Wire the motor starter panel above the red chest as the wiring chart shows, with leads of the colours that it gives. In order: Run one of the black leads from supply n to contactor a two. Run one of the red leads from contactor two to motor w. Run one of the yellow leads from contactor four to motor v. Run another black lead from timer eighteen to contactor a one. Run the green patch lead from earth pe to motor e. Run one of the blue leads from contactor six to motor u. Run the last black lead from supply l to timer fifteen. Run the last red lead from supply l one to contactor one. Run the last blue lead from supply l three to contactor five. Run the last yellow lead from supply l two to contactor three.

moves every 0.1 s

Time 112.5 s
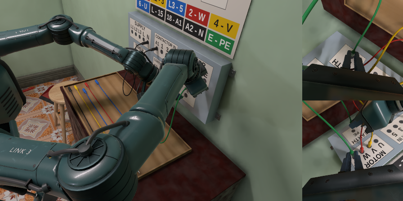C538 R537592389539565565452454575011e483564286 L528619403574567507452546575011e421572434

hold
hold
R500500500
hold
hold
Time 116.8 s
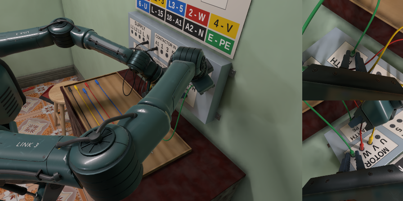C538 R542592392539565565451455575017e484564291 L532620406575566508453545576017e423574432

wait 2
R498497497 L497497500
R495493493 L492494499
R487489487 L482490494
R478488481 L473488488
R467490476e485496468 L465488482e488477515
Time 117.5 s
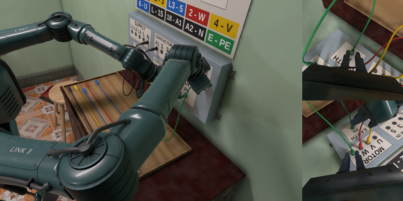C538 R537589387539565565451455575017e482563285 L525616403575566508453545576017e420569437

R459491473500501501500 L459490477500499501500e489477511
R455492472499504501500 L455492474500496502500e491476504
R454492471497508501500 L454493474500492503500e494477496
R456495471495512502500 L452496481501487504500e496479491
R461499473494516502500 L451498491501484506500e496481491
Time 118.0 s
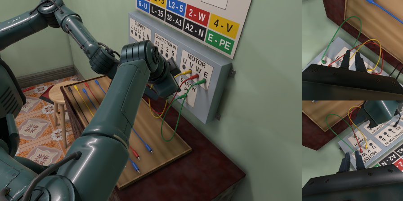C538 R515585372545567559460457581017e473563268 L502612391572568516444543570017e415558438

R470503478494518502500 L453500506501482506500e494484497
R478507483494519502500 L456503520501481507500e492487504
R487511490494518502500 L460507533501481507500e489490512
R494515496493518502500 L464509543501482506500
R497518500494517502500 L467511548502483506500
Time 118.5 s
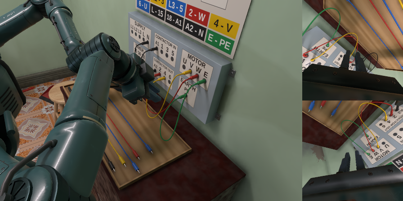C538 R505589364558574534489465593017e473557271 L480614402556574537420535549017e410551442

R498520502494516501500 L468511550502484506500
R498521502495514501500 L468512550501485506500e481499526
R498523503495514501500 L468513550501485506500e480499525
R498524504495514501500 L469513550501485505500e480502525
R498525505495514501500 L470514549501485505500e480504524
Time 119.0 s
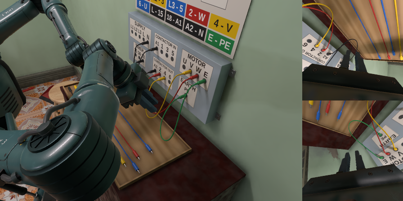C538 R504599365563577513513473595017e477551285 L465619425539577550408527529017e400552456

R497526506495514502500 L470515549501485505500e479505524
R496528506495514502500 L470515548501485505500e479507522
R495530507495515501500 L470516548501485506500e479508521
R495532509495516501500 L470517547502484506500e481509518
R495533511495517501500 L473518544502482506500e486510515
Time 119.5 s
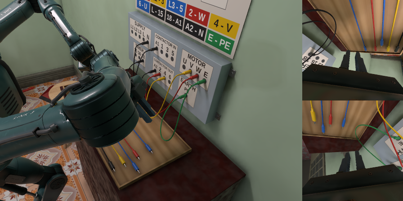C538 R502615369561579487541483589017e482551305 L447628452514579560401517501017e389555467

R494535511494518501500 L476519540502481506500e491511511
R495534509494518501500 L479519534501481506500e496512508
R496533507494518502500 L483518528501482506500e502512504
R499530504494518502500 L488515522502482506500
R502528500494518502500 L491515517502482506500
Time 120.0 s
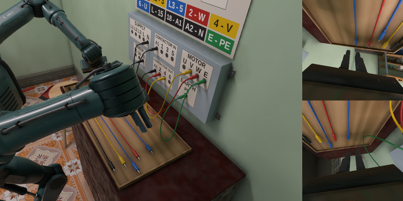C538 R499633374549577460569493572017e484560328 L437638469485578561405507468017e388561470

R504523496495517501500 L493513513502482506500
R505519494495515501500 L495510510501484505500
R505514494496511501500 L497507507501489504500
R504509495498507501500 L497505505501493502500
R502504497
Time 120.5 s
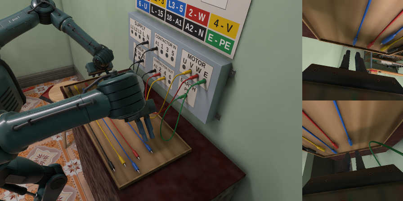C538 R502642371536574444584500554017e484568335 L434643474464574557416501446017e393567469

hold
hold
hold
R499504500 L501505500
R499509501 L501510499
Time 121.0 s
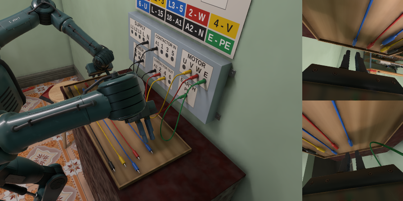C538 R502643371536575444584500554017e484569334 L434643474464574557416501446017e393568469

R499515501 L502515498499500501500
R500517501500500499500 L502517498
R499516500 L501516498
R499513500 L501513499
R500509500500499500500 L500509500
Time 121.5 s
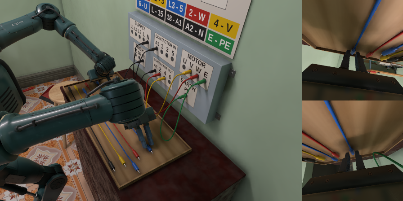C538 R501651371536574444584499554017e485573336 L435652473463574556416500446017e395573468

R500506500 L500505500
R500503500 L500502500
hold
hold
R500500500500500500483 L500500500500501500483
Le502497498
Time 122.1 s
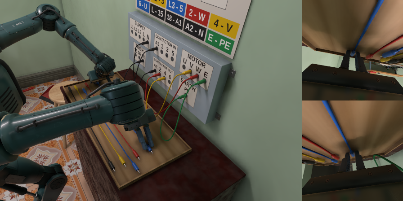C538 R502652371537574444584500554017e485574337 L435652473463574556416500446017e396573468

L500500500500500500500
hold
hold
hold
R499495501 L500495499
R499488502500499500500 L501489498500501500500
